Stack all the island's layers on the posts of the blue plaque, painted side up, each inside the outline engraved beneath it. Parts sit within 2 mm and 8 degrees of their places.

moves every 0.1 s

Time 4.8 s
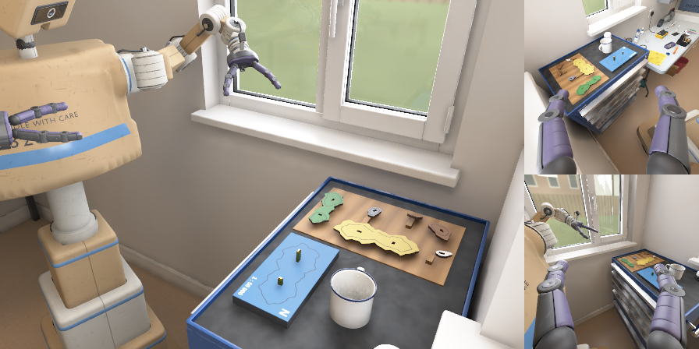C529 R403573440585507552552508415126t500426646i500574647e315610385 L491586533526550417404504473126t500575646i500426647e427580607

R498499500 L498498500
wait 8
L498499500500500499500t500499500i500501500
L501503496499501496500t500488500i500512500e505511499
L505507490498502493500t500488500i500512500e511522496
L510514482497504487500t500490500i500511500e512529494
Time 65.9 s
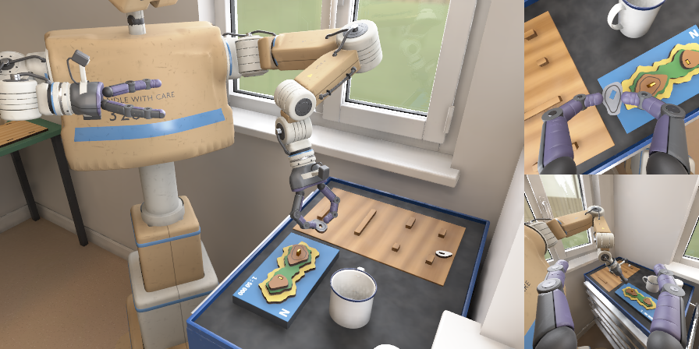C529 R448562441597507525524508403126t500426646i500574647e342594413 L531641443524586455411501454023t500521630i500481631e553549492

L478502479499534500500
L478501479499534501500
L479500480499532501500
L481501483499528501500
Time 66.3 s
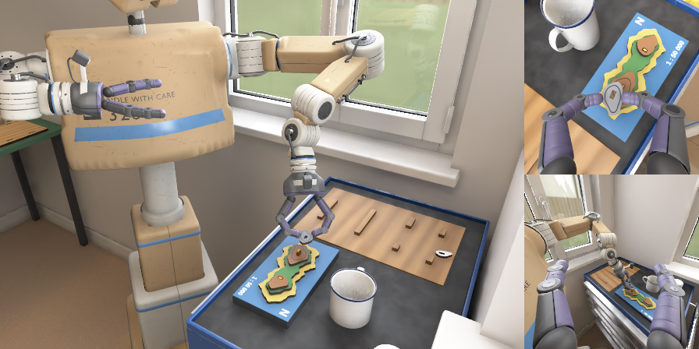C529 R448562441597507525524508403126t500426646i500574647e342594413 L522642434502585448400502499023t500521630i500481631e559556501

L486505489500519501500
L492508494500510501500
L496506498500505500500
hold
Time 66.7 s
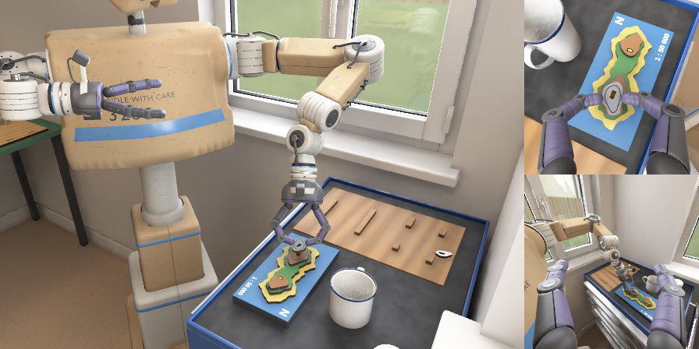C529 R448562441597507525524508403126t500426646i500574647e342594413 L519645431494586449401501513023t500521630i500481631e559558501

hold
L499498501499500501500
hold
hold
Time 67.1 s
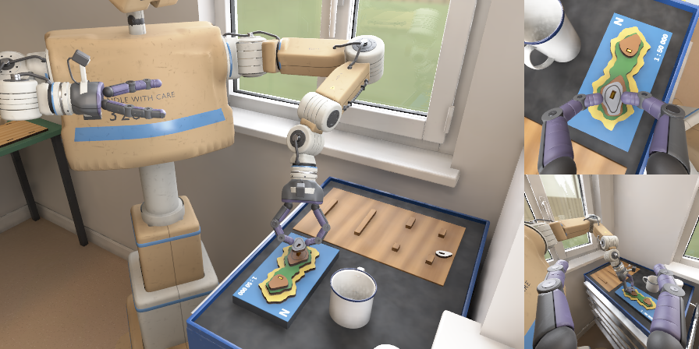C529 R448562441597507525524508403126t500426646i500574647e342594413 L519644431494585448401501513023t500521630i500481631e559559502

L500502501
L500504501501499501500
L500505501
L499504501
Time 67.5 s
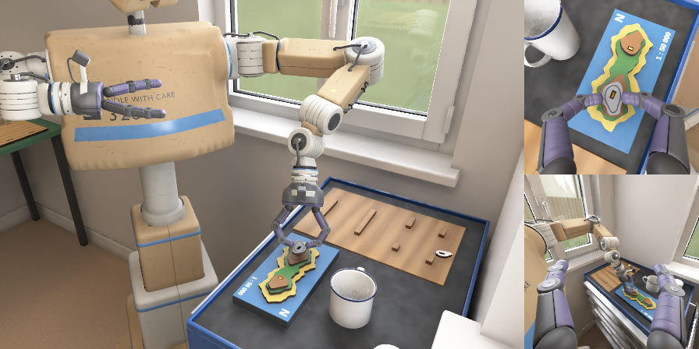C529 R448562441597507525524508403126t500426646i500574647e342594413 L519647431493586449401500512023t500521630i500481631e559560501

L499505501
L499505501
L499505501
L499504501
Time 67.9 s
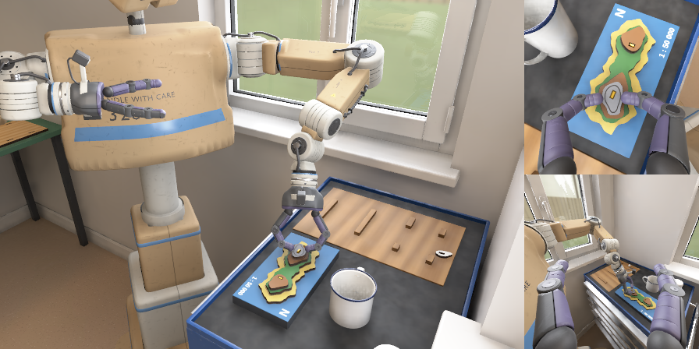C529 R448562441597507525524508403126t500426646i500574647e342594413 L519649431493586449401500512023t500521630i500481631e559561501

L499502501
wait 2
Lt500492496i500511495
Lt500500501i500501500
Lt500502500i500498500
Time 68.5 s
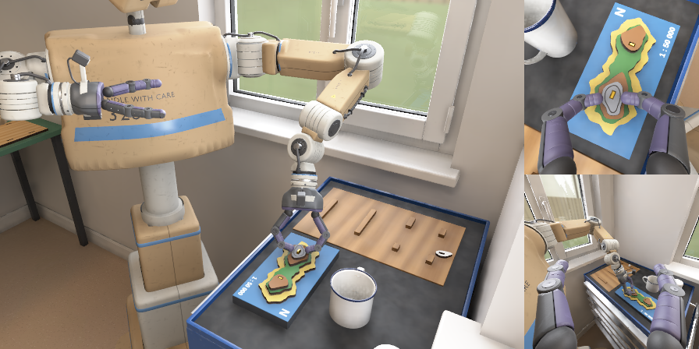C529 R448562441597507525524508403126t500426646i500574647e342594413 L519649431493585449401500512024t500521630i500481631e559562501

Lt500505500i500495500
hold
hold
hold
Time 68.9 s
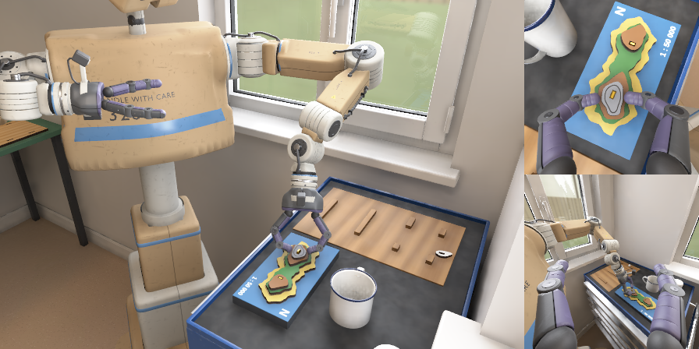C529 R448562441597507525524508403126t500426646i500574647e342594413 L519650431493586449401500512033t500526630i500476631e559562501

Lt500499500
L500493501t500499500e500494498
L500484501e500489499
L507478502501497501500t500498499i500503499e501485504
L521479503504491503500t500494497i500509496
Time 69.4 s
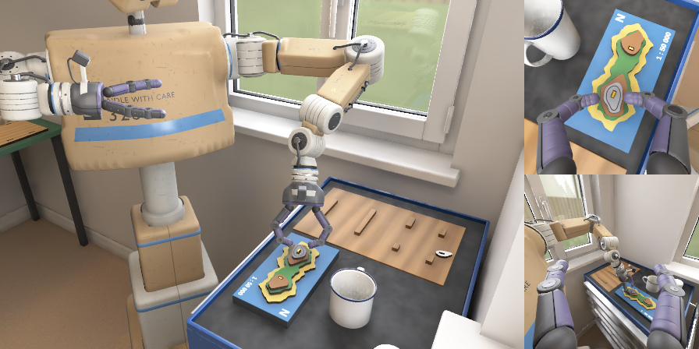C529 R448562441597507525524508403126t500426646i500574647e342594413 L519646431493586449401499512032t500525630i500476631e559558502

L537483504507483504500t500498499i500503499
L551489505508477505500t500494498i500509496
L560492507509473505500t500501501i500501501
L562494507509472504500t500496499i500508498
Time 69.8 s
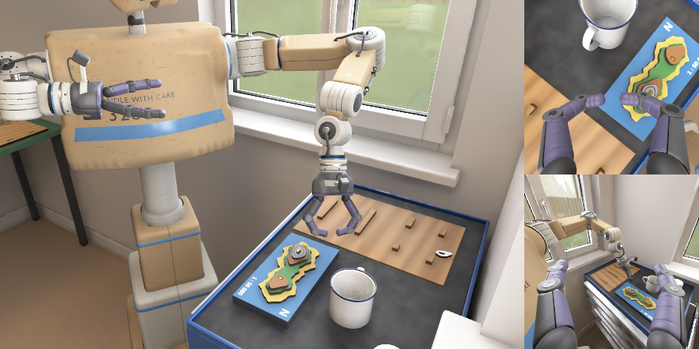C529 R448562441597507525524508403126t500426646i500574647e342594413 L541640433501591458402492480018t500519628i500484628e561554508

L561495507508472503500t500501502i500496503
L562496507508471502500e497494492
L561498507507471501500
L561499506506471500500
